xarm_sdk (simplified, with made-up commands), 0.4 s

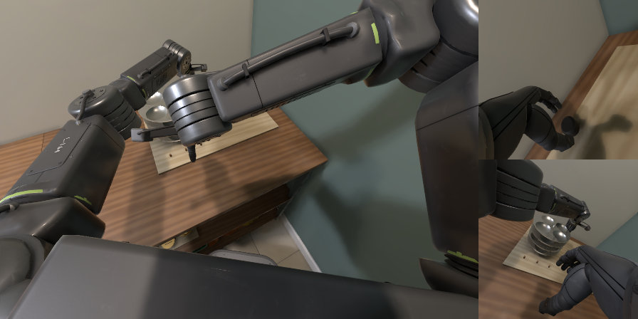R 360 154 183, -6 17 -98, 95 32 0, 64, tips 12 1 105, 18 77 105, 3 77 105, -11 78 102, -23 77 91. L 746 290 60, 0 0 -100, -96 -27 0, 47, tips 13 -10 104, 20 -69 105, 6 -70 105, -8 -34 55, -18 -33 50. Base. Camera 125 11 501, 55 7 -83, 13 -99 0
right.set_servo_cartesian([360.0, 153.8, 183.2, -179.7, -10.1, 108.5])
right.set_gripper_position(674)
right.move_thumb(12.4, 0.8, 104.8)
right.move_index(18.0, 77.1, 105.2)
right.move_middle(3.3, 77.4, 105.2)
right.move_ring(-10.5, 78.2, 102.3)
right.move_little(-22.9, 77.0, 91.0)
left.set_servo_cartesian([745.7, 289.6, 59.5, -179.9, 0.0, -74.1])
left.set_gripper_position(499)
left.move_thumb(12.6, -9.5, 104.4)
left.move_index(19.6, -69.3, 105.3)
left.move_middle(5.7, -69.6, 105.1)
left.move_ring(-8.1, -33.6, 55.4)
left.move_little(-18.1, -33.0, 50.0)
base.move(0.0, 0.0, 0.0)

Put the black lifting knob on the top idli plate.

right.set_servo_cartesian([359.9, 153.8, 183.0, -179.7, -10.1, 108.5])
right.set_gripper_position(682)
right.move_thumb(12.2, 0.7, 104.8)
right.move_middle(3.3, 77.6, 105.3)
right.move_ring(-10.5, 78.4, 102.3)
right.move_little(-23.4, 78.8, 90.4)
left.set_servo_cartesian([744.5, 289.3, 46.8, -180.0, -0.1, -74.7])
left.set_gripper_position(315)
left.move_thumb(12.6, -20.5, 104.4)
left.move_index(19.6, -58.3, 105.3)
left.move_middle(5.7, -58.6, 105.1)
left.move_ring(-8.2, -34.1, 54.6)
left.move_little(-17.3, -33.0, 49.6)
base.move(0.0, 0.1, 0.0)
